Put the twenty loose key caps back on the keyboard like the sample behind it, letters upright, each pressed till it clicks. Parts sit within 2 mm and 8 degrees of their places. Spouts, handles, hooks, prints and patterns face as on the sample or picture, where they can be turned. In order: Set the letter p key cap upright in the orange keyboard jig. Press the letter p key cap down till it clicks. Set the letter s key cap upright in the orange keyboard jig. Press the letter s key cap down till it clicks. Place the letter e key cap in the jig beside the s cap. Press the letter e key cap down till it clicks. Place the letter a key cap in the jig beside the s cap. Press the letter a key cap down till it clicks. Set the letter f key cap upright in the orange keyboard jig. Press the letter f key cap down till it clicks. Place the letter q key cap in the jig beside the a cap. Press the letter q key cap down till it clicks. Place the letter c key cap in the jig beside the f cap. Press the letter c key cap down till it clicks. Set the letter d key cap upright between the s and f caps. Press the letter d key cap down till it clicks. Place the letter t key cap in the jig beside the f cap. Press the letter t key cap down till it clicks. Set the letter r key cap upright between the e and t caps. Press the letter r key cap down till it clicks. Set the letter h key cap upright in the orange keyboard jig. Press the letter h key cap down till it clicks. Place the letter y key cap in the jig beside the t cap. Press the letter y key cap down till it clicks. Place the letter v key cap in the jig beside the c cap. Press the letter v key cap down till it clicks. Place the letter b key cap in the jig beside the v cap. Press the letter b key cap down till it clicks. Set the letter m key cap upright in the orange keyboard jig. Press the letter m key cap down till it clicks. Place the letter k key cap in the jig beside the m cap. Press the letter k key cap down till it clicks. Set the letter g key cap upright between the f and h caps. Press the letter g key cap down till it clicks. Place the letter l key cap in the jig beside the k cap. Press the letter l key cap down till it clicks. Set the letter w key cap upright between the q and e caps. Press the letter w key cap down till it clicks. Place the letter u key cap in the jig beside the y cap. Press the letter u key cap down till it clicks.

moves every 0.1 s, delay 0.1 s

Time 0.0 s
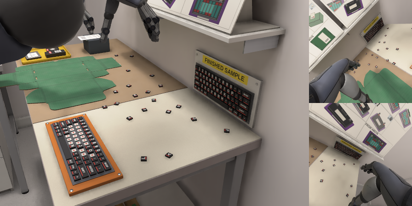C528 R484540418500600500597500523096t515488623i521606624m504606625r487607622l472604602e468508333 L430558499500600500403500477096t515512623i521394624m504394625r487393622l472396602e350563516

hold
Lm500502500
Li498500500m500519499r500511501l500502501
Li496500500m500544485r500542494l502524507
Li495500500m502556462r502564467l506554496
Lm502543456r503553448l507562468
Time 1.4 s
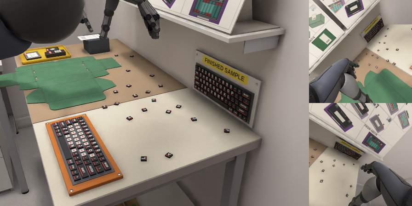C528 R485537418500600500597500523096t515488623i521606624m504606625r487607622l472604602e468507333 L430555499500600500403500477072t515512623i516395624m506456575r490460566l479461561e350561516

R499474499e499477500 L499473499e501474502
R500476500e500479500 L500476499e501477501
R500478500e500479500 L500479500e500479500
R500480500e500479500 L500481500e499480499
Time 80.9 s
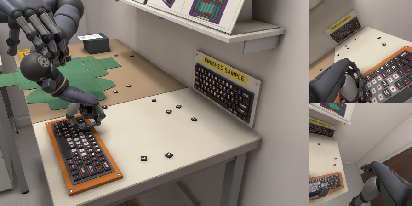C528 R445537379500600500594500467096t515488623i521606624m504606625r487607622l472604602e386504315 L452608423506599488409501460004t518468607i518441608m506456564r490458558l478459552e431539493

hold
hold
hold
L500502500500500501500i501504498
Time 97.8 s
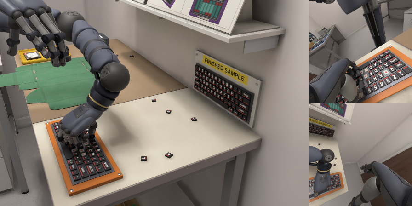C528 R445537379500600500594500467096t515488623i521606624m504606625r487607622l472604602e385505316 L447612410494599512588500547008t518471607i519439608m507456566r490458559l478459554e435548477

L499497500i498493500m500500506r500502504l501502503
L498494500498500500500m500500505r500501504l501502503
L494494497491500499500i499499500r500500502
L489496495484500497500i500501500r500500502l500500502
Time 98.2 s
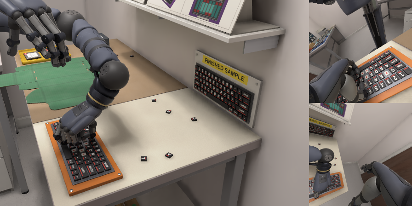C528 R445537379500600500594500467096t515488623i521606624m504606625r487607622l472604602e385505316 L447611410494599511588500547015t518474606i517431608m507456572r490460563l479461557e434548478

L489499496484499497500r500500502l500500502
L492501497488499498500
L496505498493500499500
L499508498
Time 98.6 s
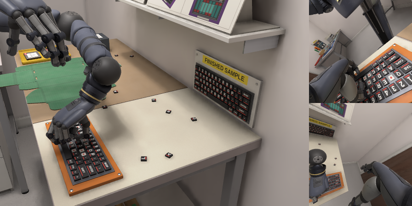C528 R445537379500600500594500467096t515488623i521606624m504606625r487607622l472604602e385505316 L443610407498600491588507547015t518474606i517432608m507457574r490460566l479461559e431551487

L500510499
L499511500
L499510500t499501502m500500501
Lt499501502
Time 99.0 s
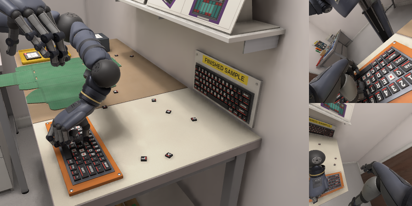C528 R445537379500600500594500467096t515488623i521606624m504606625r487607622l472604602e385505316 L443612407499599488588507547014t518473604i517432607m507457574r490460566l479461560e431552488

hold
Lt499502503
hold
L499505500t498502504i500500501e501497499
L499499500e501496500
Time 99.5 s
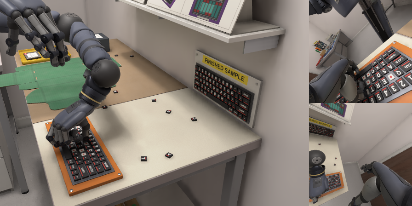C528 R445537379500600500594500467096t515488623i521606624m504606625r487607622l472604602e385505316 L443612407499599488588507547014t518473604i517432607m507457575r490460566l479461560e431552488

L500492500t499503504i500500501e501496500
L501487501501499500500t499503503
L502485509503493498500t500501500
L504488520505485496500t501499498i500500499
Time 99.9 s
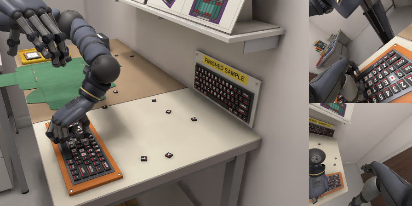C528 R445537379500600500594500467096t515488623i521606624m504606625r487607622l472604602e385505316 L443609407498599489588507547016t516476608i517432608m507457575r490460566l479461560e431550488

L508492536506473498500t501498498
L512495549505463502500e473487553
L515498558504458505500e464487558
L515500560503456506500e460489553
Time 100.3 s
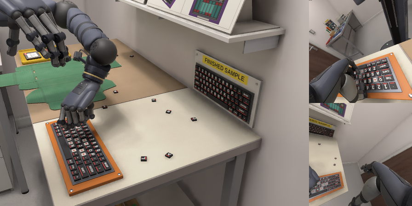C528 R445537379500600500594500467096t515488623i521606624m504606625r487607622l472604602e385505315 L447605424502600498559500581015t517474607i517432607m507457575r490460566l479461560e424545505

L515502560502455507500e457490548
L515504559501456507500e457489541
L514511559500457507500
L513518555500460507500
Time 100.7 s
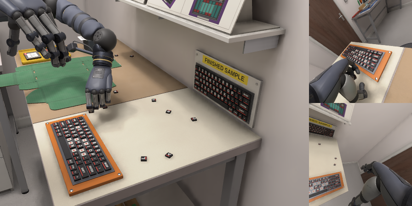C528 R445537379500600500594500467096t515488623i521606624m504606625r487607622l472604602e385505316 L453607450492600498498501600015t517474607i517432607m507457575r490460566l479461560e406540525

L511519543500469505500
L507515529500479503500
L504508514500489501500
L501503504
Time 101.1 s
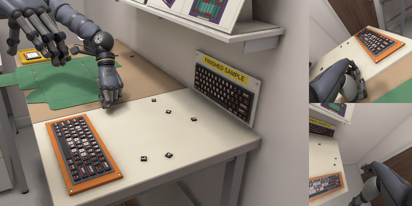C528 R445537379500600500594500467096t515488623i521606624m504606625r487607622l472604602e385505316 L457613465487599494459501591015t517474607i517432607m507457575r490460566l479461560e395538533

hold
hold
L500504499t500497500i500504501
L500508499500501499500t500496500
L500508499i500505500
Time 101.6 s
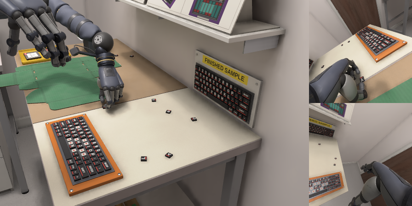C528 R445537379500600500594500467096t515488623i521606624m504606625r487607622l472604602e385505316 L457614466487599493457500590014t517474607i517432608m507457575r490460566l479461560e394538533

L500505499t501497500i501506500
Li501506500
L499501500t500498500i500505500
Lt500498500i501505500
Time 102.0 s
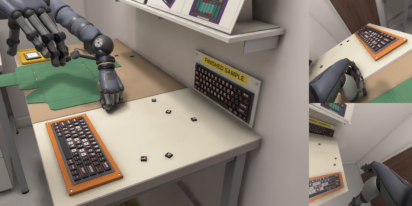C528 R445537379500600500594500467096t515488623i521606624m504606625r487607622l472604602e385505316 L457617466488599494457501590006t518470607i518439608m507457575r490460566l479461560e395539533

L500500500i500503500
L500496500t500499499i500502499m500500499r500500499l500500499
L500491499501501500500t500497498i500503497m500500497r500500497l500500497
L499481491500507500500i501503497l501500497
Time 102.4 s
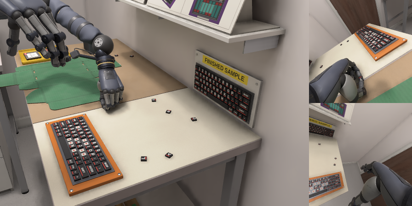C528 R445537379500600500594500467096t515488623i521606624m504606625r487607622l472604602e385505316 L457616466488599494457501590004t518469607i518442609m507457574r490460566l479461560e395539533

L497475481500516500500t500496498i501506498m500500497r500500497
L496476466500527500500m500500497r500500497l501499498
L495483453501537501500i501506498m500500497l500500498e541507471
L494491446500543501500m500500497r500500497l500500498e549510460
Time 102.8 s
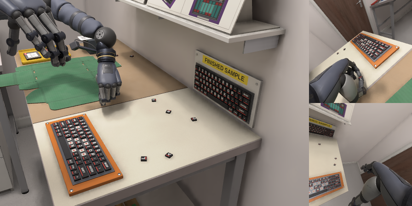C528 R445537379500600500594500467096t515488623i521606624m504606625r487607622l472604602e385505316 L456608461487599496472500596004t518468607i518441609m507457571r490460563l479461557e399539530

L494497444500545500500m500500497r500500497l500500498e550511451
L493501444500545500500e549509443
L492502445500545500500m500500497r500499498l500499498
L492506447500543500500
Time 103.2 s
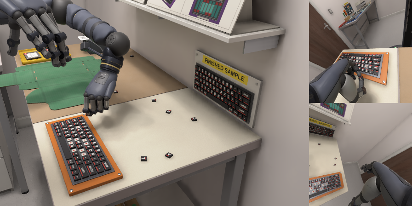C528 R445537379500600500594500467096t515488623i521606624m504606625r487607622l472604602e385505316 L454605436488599505542500591003t518468607i518442609m507456567r490460559l479460554e421543510

L493509450500540500500
L494511461500532500500m500499499r499499499l500499499
L495508474500522500500
L497505488500511499500
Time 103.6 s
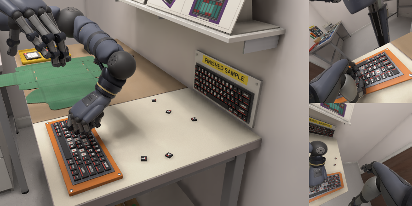C528 R445537378500600500594500467096t515488623i521606624m504606625r487607622l472604602e385505316 L451609416492599511585500553004t518468607i518442609m507456565r490459558l478459552e433548483

hold
L500500500
hold
L500500500t500498498i501505497r500499500
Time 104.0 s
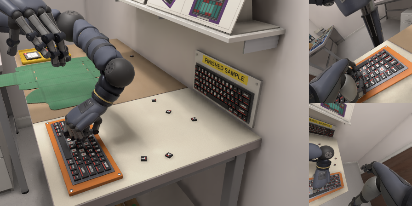C528 R445537379500600500594500467096t515488623i521606624m504606625r487607622l472604602e385505316 L450610413494599512589500545004t518468607i518442609m507456564r490458557l478459552e434548478

L501503501500499501500t500499499i500502499r500499500
L501506502500498501500t500501500i500499500r500501500
L501506501t500503501i500498500r500501500
L500504500t500504500i500496500
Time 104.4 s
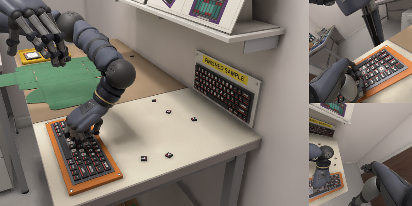C528 R445537379500600500594500467096t515488623i521606624m504606625r487607622l472604602e385505316 L451611413493599512589501546004t518468607i518441609m507456564r490458557l478459552e434549478

Lt500505501i500495500e500496500
L500501500t499508501i498489500m500501504r500500502l500501502
L500498500t499509500i498489499m500501507r500501506l501502505
L499495500499499500500i498491499m500501507
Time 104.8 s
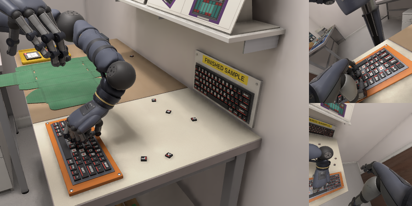C528 R445537379500600500594500467096t515488623i521606624m504606625r487607622l472604602e385505316 L451612413493599512589500546012t518473607i518436609m507456565r490459558l478459552e434548477

L494494498491499498500t499503499i499498499m500500506l500500503
L489495495484500497500t500497500i500502500r500500502l500500503
L488499496484500497500t500496500i500504500r500500502l500500502
L491501497488500498500t500496500r500500502
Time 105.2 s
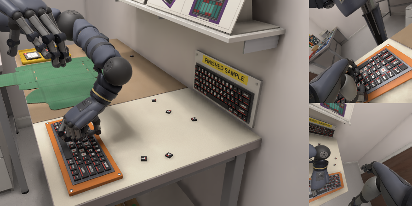C528 R445537378500600500594500467096t515488623i521606624m504606625r487607622l472604602e385505316 L449610411495600500588504547020t517478606i517429608m507457573r490460563l478460557e433549484

L496505498493500499500t500498500r500500502l501500501
L499508499
L500510499
L500511500l500500501
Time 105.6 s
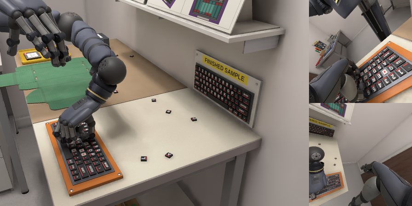C528 R445537379500600500594500467096t515488623i521606624m504606625r487607622l472604602e385505316 L446611410498599489588507546015t517474606i517432608m507457574r490460566l479461559e431552488

L499511500
hold
L499509500
Lt501502504
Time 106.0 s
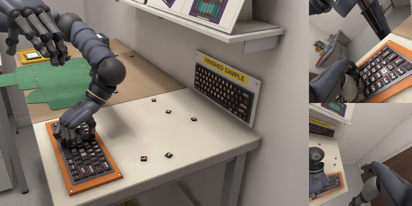C528 R445537379500600500594500467096t515488623i521606624m504606625r487607622l472604602e385505316 L447612410499599489588506546014t517473604i517432608m507457574r490460566l479461560e431552488

L499508500
L499504500t500503505
L499499500
L499492500t500503504
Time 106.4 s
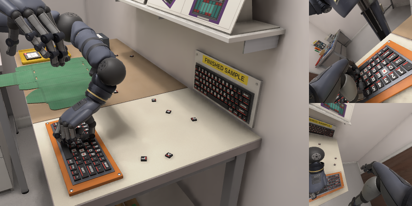C528 R445537379500600500594500467096t515488623i521606624m504606625r487607622l472604602e385505316 L447612410499599489588506546014t517473605i517432608m507457574r490460566l479461560e431552488

L501487500501498501500t500503503
L508485499503492498500t500501500e502488502
L517488497505484495500t500499498e502486503
L531492494505472498500e501490502
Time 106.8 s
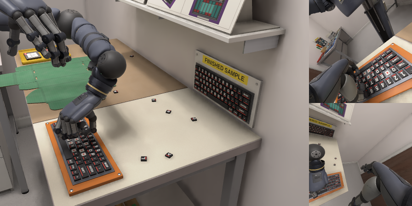C528 R445537379500600500594500467096t515488623i521606624m504606625r487607622l472604602e385505316 L449607410501600492585504553017t517476608i517432608m507457574r490460566l479461560e431549489

L544495493504461502500e502495498
L552497492504455504500e502495496
L553499492503453504500e503497494
L553500491502453504500e503497492
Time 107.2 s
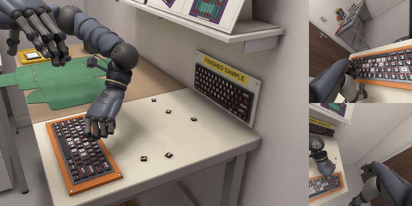C528 R445537379500600500594500467096t515488623i521606624m504606625r487607622l472604602e385505316 L467605407500600500542500591016t517475607i517432608m507457574r490460566l479461560e432546488

L553500491501452505500e504497489
L554502492500452505500e505495486
L554505493499452504500e505494484
L552511493498453504500e506496479
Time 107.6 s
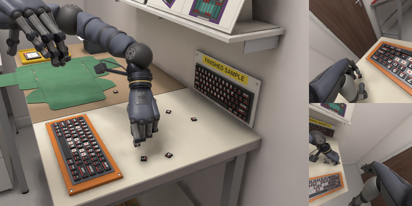C528 R445537379500600500594500467096t515488623i521606624m504606625r487607622l472604602e385505316 L487605404493600499483499599016t517475607i517432608m507457574r490460566l479461560e434545483

L548517493497457503500
L537519495498466502500
L524515496499477501500
L512509498499488500500
